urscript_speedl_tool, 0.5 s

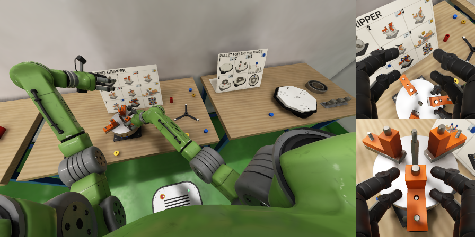R -292 606 394, -75 61 26, 33 -1 95, 42, tips 18 -29 146, 18 29 146, -18 29 146, -18 -28 146. L -346 388 475, 33 65 69, 90 0 -43, 45, tips 18 31 147, 18 -31 147, -18 -31 147, -18 31 147. Base. Camera 737, 0 83 56, 100 0 0

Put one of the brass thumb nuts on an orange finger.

speedl(in_tool([0.027, 0.098, -0.097, -0.13, -0.01, 0.13]), a=5) # right
rq_move(163) # right
set_thumb([0.000, -0.005, 0.000]) # right
set_index([0.000, 0.002, 0.000]) # right
set_middle([0.000, 0.004, 0.000]) # right
set_ring([0.000, -0.004, 0.000]) # right
speedl(in_tool([0.000, 0.000, 0.000, 0.00, 0.00, 0.00]), a=5) # left
rq_move(163) # left
set_thumb([0.000, 0.000, 0.000]) # left
set_index([0.000, 0.000, 0.000]) # left
set_middle([0.000, 0.000, 0.000]) # left
set_ring([0.000, 0.000, 0.000]) # left
set_base([0.000, 0.000, 0.000])
